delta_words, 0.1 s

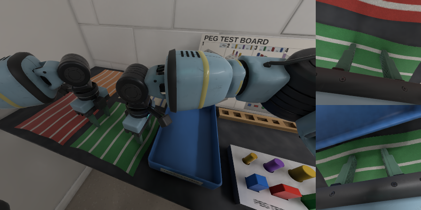R -50 342 215, 0 100 0, -37 0 -93, 51. L -226 342 284, 1 100 -1, 36 0 93, 50. Base. Head 6 43. Camera 362, 0 68 73, 100 0 0

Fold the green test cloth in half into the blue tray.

R down 5 L down 6 B500500500
